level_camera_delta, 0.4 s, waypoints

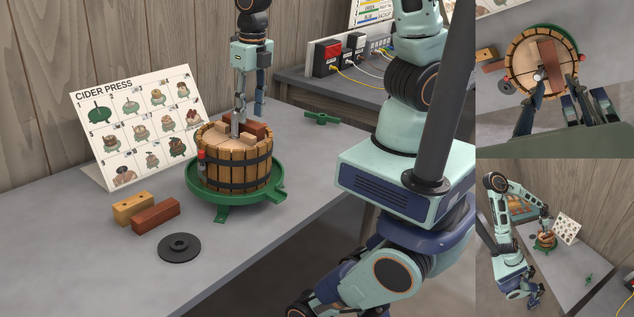R 36 419 995, 0 100 0, 71 0 71, 52. Base. Camera 671, 0 49 87, 100 -1 0

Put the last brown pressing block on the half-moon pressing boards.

R453443471500500500500 B500500500
